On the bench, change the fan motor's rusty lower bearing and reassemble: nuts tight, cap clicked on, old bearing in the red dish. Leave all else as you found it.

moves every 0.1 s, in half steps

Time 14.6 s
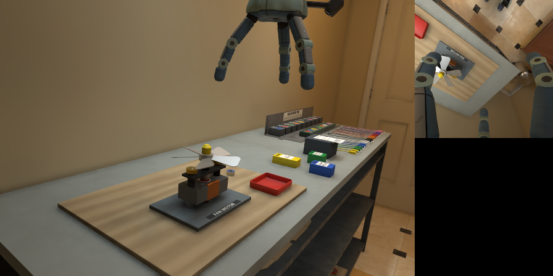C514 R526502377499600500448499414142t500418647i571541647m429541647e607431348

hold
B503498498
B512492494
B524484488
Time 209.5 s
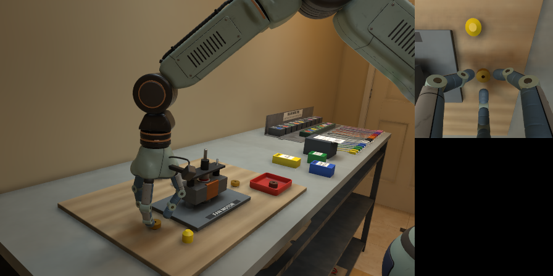C514 R477576393500600500407500463036t500474646i523513646m477513646e547462389

R502522501
R500512500
hold
hold
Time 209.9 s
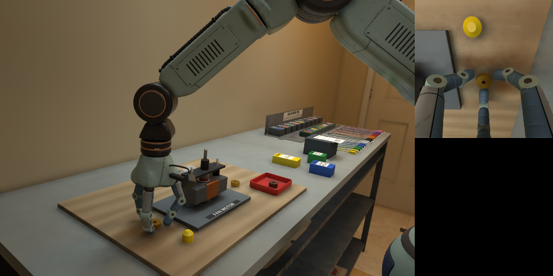C514 R478580393500600500407500463036t500474646i523513646m477513646e546464389

Rt500504500i496498500m504498500
hold
Rt500504500i496498500m504498500
Rt500504500i496498500m504498500
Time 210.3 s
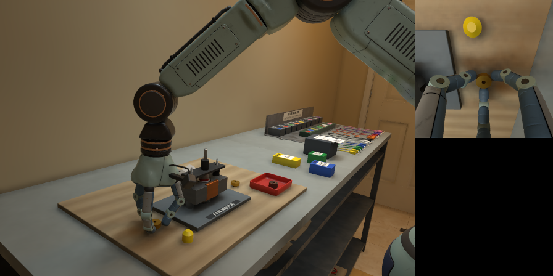C514 R478580393500600500407500463029t500478646i519511646m481511646e546464389

Rt500504500i496498500m504498500
Rt500504500i496498500m504498500
Rt500501500i500499500m501500500
Rt500503499i496497498m504497498
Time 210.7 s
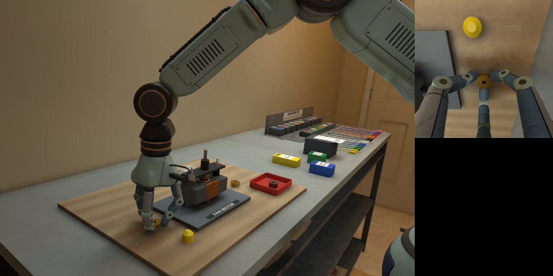C514 R478580393500600500407500463024t500480647i517510647m483510647e546464389

Rt500506497i491495495m509495495
Rt500509496i488494494m511493494
R500498500
R500494500i490494495
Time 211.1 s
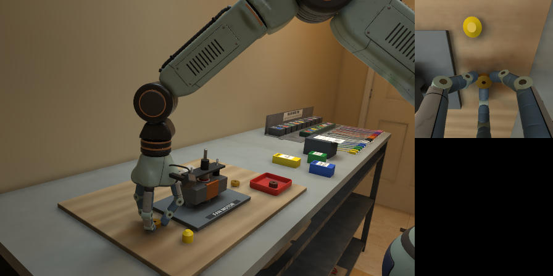C514 R478580393500600500407500463021t500481646i516510646m484509646e546464389

R500490500
R500482500
R500478500
R500484500
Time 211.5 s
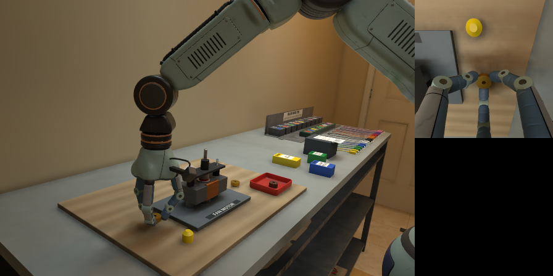C514 R478577394500600500407500463021t500481646i516509646m484509646e547462389

hold
hold
hold
R507478508500468500500
R513456518500436500500
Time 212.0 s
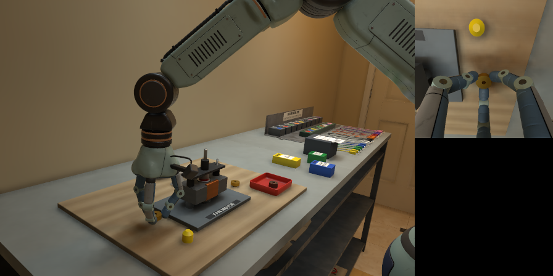C514 R478574394500600500411500454021t500481646i516509646m484509646e549461389

R522444527500416500500
R528442532500406500500
R529442535500402500500
R531444536500402500500
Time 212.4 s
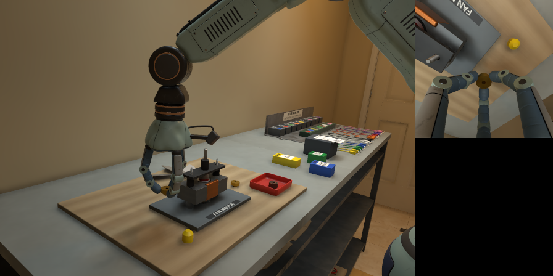C514 R483562401499600500458500409021t500481646i516509646m484509646e557452392

R534446540501400498500
R536448540501400498500
R535454542500404500500
R533466541500412500500
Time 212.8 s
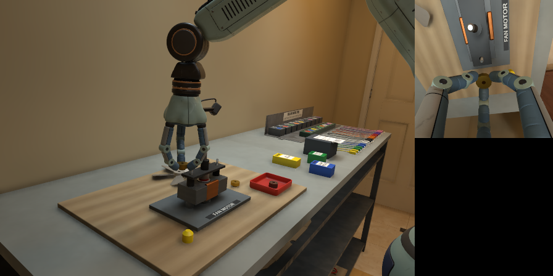C514 R491551410499600500529500404021t500481646i516509646m484509646e565445394

R525488531501432498500
R515506519501452498500
R505510507500476500500
R502504501500492500500
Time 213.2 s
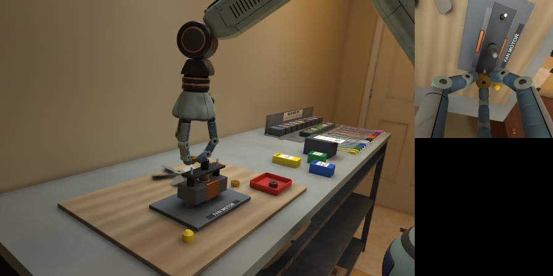C514 R494550414499600500562500422021t500481646i516509646m484509646e568444396

R500500500
hold
hold
R500504500
R502508501
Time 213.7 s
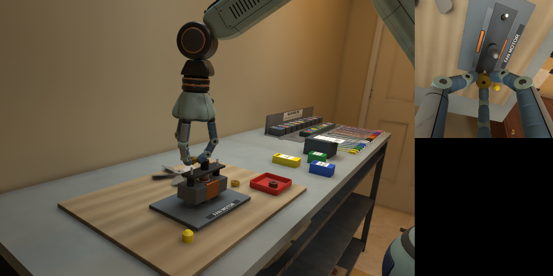C514 R494551414499600500563500422021t500481646i516509646m484509646e567444396

R502516501
R500520500
R500514500
hold
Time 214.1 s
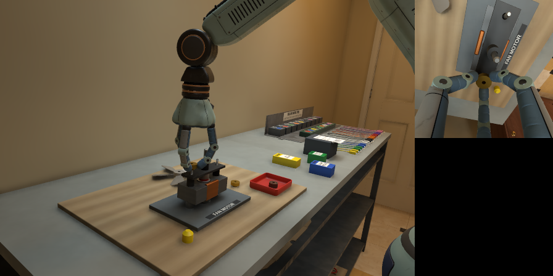C514 R495554414499600500563500422021t500481646i516509646m484509646e566445396

hold
R500506500
R500512500t500506497i492496497m507496497
R500510500t500502499i497499499m502498499
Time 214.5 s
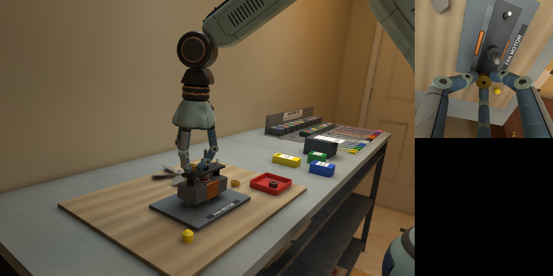C514 R495555414500600500563500422022t500481646i516509646m484509646e566446396

Rt500499500i501500500m499500500
Rt500497500i502501500m498501500
hold
hold
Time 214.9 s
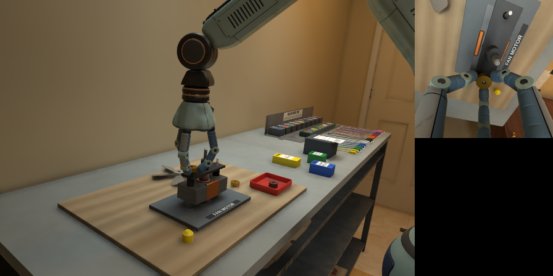C514 R495556414499600500563500422027t500479646i518511646m482511646e566446396

R500498500
R500484500
R500472500500492500500t500504500i496498500m504498500
R500480500500454500500
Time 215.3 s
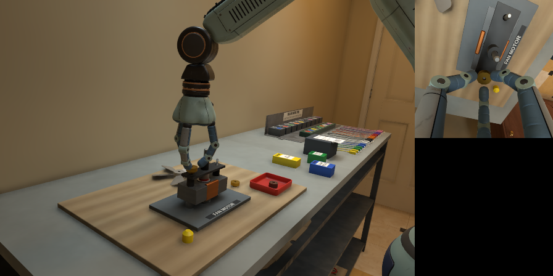C514 R495552414499600500568500426024t500480646i517510646m483510646e567445396

R500492500500420500500i496498500
R499498502500438500500t500504500i497498500m503498500
Rt500501500i497498499m503498499
R500500500t500505498i493496496m507496496
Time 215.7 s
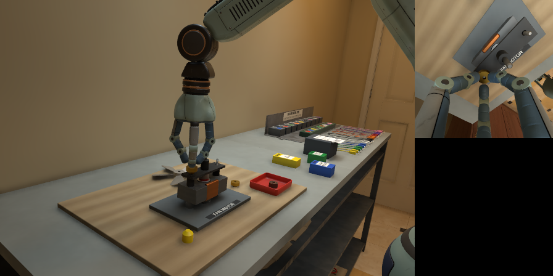C514 R495552415499600500589501454015t500484646i513508646m487508646e567444396

Rt500501500i498499499m501499499
Rt500503499i496497498m504498498
Rt500505498i494496497m506497497
R500502500t500498501i503502502m497502502
